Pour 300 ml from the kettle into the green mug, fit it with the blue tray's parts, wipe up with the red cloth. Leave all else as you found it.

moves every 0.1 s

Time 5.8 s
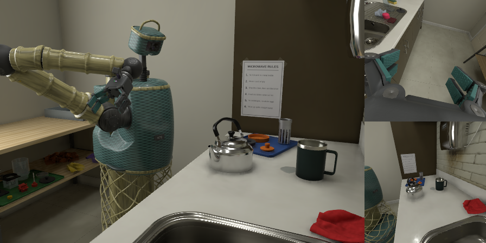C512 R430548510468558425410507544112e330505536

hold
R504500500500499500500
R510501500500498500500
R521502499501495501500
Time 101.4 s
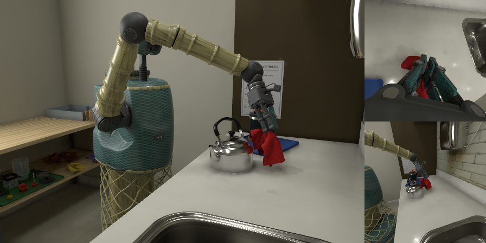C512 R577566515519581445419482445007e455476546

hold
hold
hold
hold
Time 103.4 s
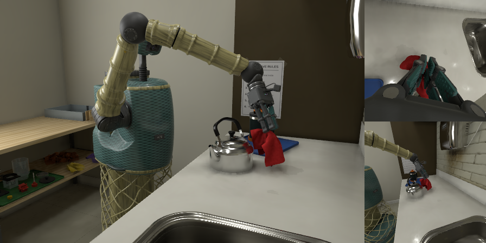C512 R577566515519581445419482445007e455476546

hold
hold
hold
hold
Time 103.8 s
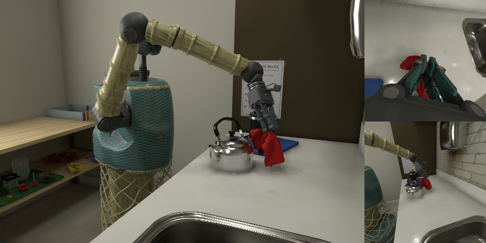C512 R577566515519581445419482445007e455476546

hold
hold
hold
hold
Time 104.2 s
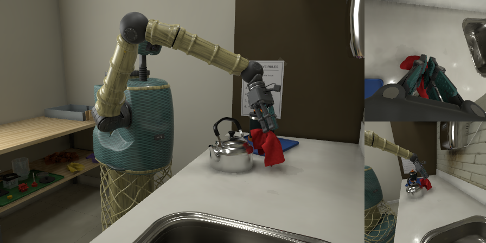C512 R577566515519581445419482445007e455476546

hold
hold
hold
hold
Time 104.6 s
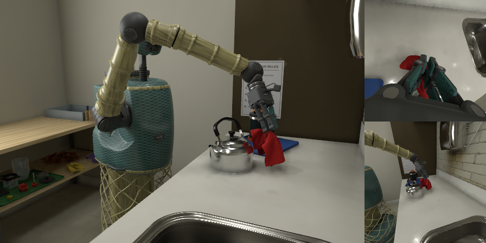C512 R577566515519581445419482445007e455476546

hold
hold
hold
hold
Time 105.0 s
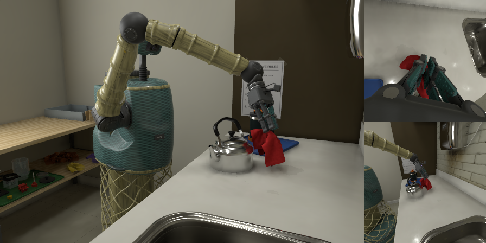C512 R577566515519581445419482445007e455476546

R501500494e499504494
R502501487500500499500
R504502474500499498500
R506501464500498498500
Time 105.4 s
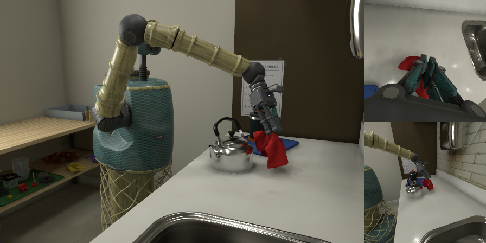C512 R579566509520581445419483445007e454478542

R507501455500498497500e497517477
R509501450500498497500e497520475
R509502447500498497500e499522475
R509501448500497496500
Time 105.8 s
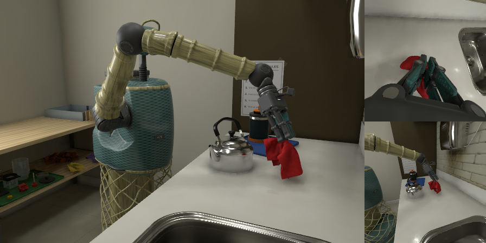C512 R583566488525581446420486442007e454487532

R509501447500497496500
R509501446500498496500
R510501447500498496500e504527478
R510501448500497496500e504529478
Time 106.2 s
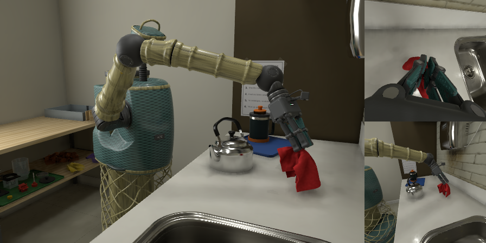C512 R588567463531580448422491439007e455497523

R509501447499497496500e506530480
R509501448499498496500e509531482
R509501448500498496500e511533484
R509501447500497496500e515535486
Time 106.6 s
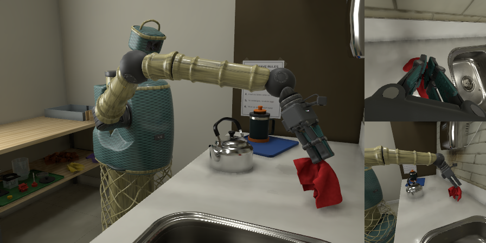C512 R591567442536578450423495436007e459511515

R509502448499497496500e519537488
R510502449499498496500e524541491
R509505452500498496500
R508512458500498497500
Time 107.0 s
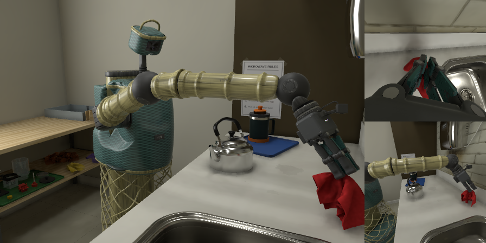C512 R596569418542577452426499433007e469529511

R505522470499499498500
R505531482499499498500
R503536492
R501540498499500499500
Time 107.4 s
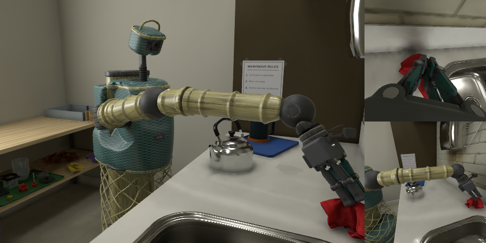C512 R598580411544576452427500432007e476542511

R500536500
R500528500
R500517501
R500509501
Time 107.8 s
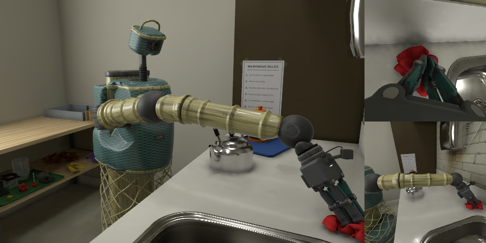C512 R598594411545575452426500432007e474546509

R500503501
hold
hold
hold
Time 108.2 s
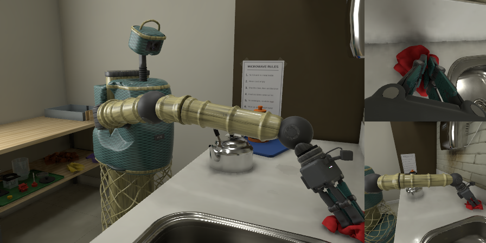C512 R598594411545575452426500432007e474546508

hold
R501500501500500500540
R501500501500500500540
R500500500500500500540
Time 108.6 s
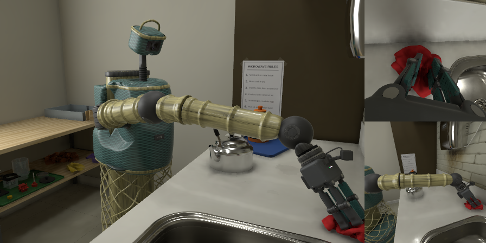C512 R598594411544575452426500432038e474546509

R500500500500500500540
R500500500500500500519
hold
R500498500
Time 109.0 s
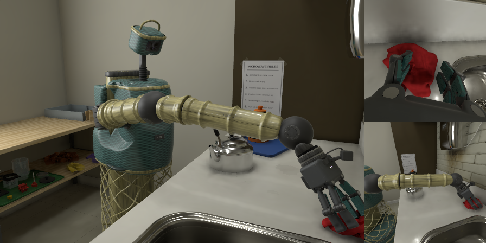C512 R598594411544575452426500432069e474546509

R499494500
R499488500
R498477502e497492500
R497467504
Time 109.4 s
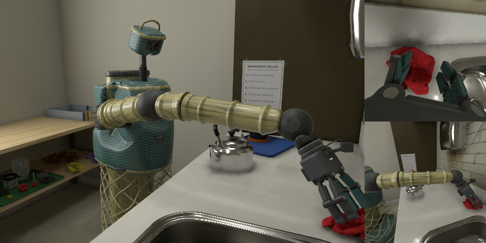C512 R597587411544575452426500432069e474544509

R493460508
R489457513
R485456517
R482458519e469463499
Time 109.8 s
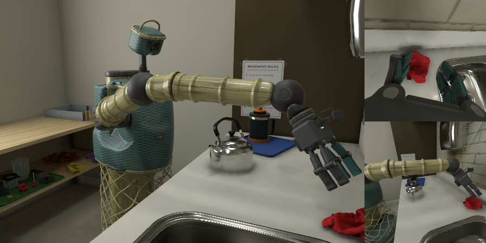C512 R592569417544575451426500432069e466530509

R483464519e472469499
R486469516e478475501
R491478511
R495487507
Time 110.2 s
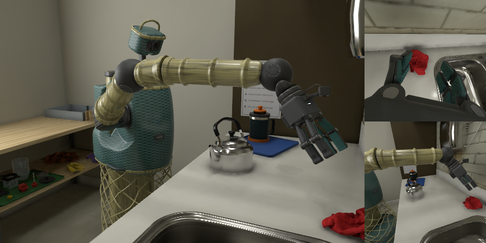C512 R586558423544575451426500432069e456519509

R497495503
hold
R500500500
hold
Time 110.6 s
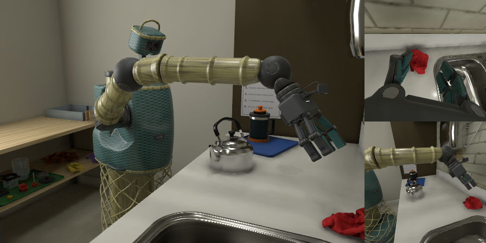C512 R586557423544575452426500432069e455517509

hold
hold
hold
hold
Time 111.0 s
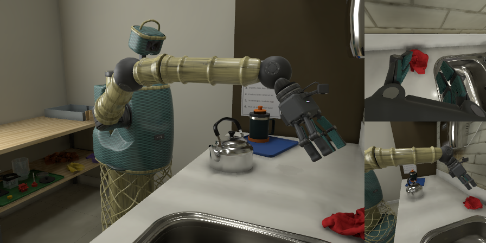C512 R586557423544576452426500432069e455518509

hold
hold
hold
hold
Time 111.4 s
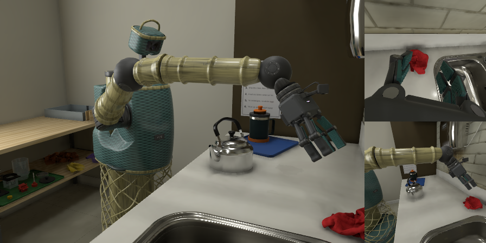C512 R586557423544576452426500432069e455518509

hold
hold
hold
hold
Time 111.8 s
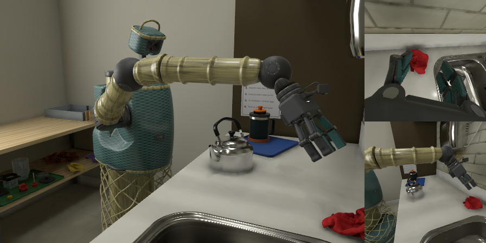C512 R586557423544576452426500432069e455518509

hold
hold
hold
hold
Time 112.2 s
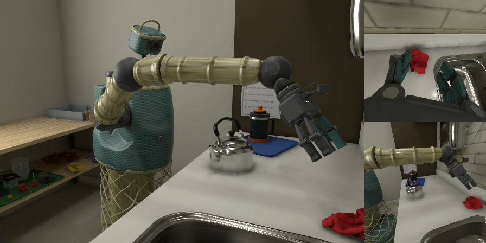C512 R586557423544576452426500432069e455518509

done
